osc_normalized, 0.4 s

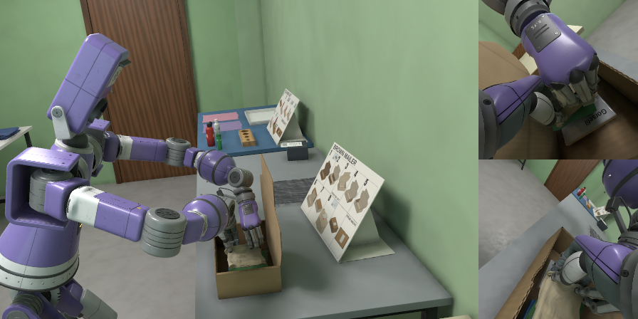R 481 30 57, 14 1 -99, 0 100 1, 0, tips 14 37 125, 22 49 125, 3 50 126, -13 48 122. L 559 31 56, 14 -1 -99, 0 100 -1, 0, tips 14 -36 125, 22 -51 126, 4 -52 126, -12 -47 122. Base. Camera 469 -1202 779, 6 94 -33, 99 -9 -9

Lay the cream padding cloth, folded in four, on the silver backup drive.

[0.000, 0.018, -0.020, 0.000, 0.000, 0.000, 1.00, 0.000, 0.000, 0.000, 0.000, 0.000, 0.000, 0.000, 0.000, 0.000, 0.000, 0.000, 0.000, -0.003, 0.018, -0.016, 0.000, 0.000, 0.000, 1.00, 0.000, 0.000, 0.000, 0.000, 0.000, 0.000, 0.000, 0.000, 0.000, 0.000, 0.000, 0.000, 0.000, 0.000, 0.000]
